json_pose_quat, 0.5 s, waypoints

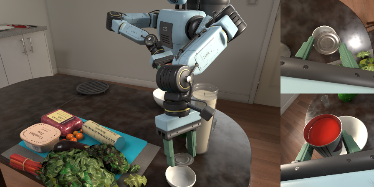R 200 239 143, -11 81 -58, 99 5 -13, 64. L 435 686 100, -2 26 -97, 99 13 1, 62. Camera 704 1031 483, -36 -83 -43, -92 40 0
{"right": {"position": [0.200, 0.239, 0.143], "rotation": [0.369, -0.635, -0.622, -0.272], "gripper": 0.064}, "left": {"position": [0.435, 0.686, 0.100], "rotation": [0.095, -0.652, -0.747, -0.090], "gripper": 0.062}}

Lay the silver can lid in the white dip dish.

{"right": {"position": [0.190, 0.242, 0.136], "rotation": [0.371, -0.631, -0.626, -0.267], "gripper": 0.054}, "left": {"position": [0.433, 0.687, 0.100], "rotation": [0.096, -0.652, -0.747, -0.090], "gripper": 0.052}}
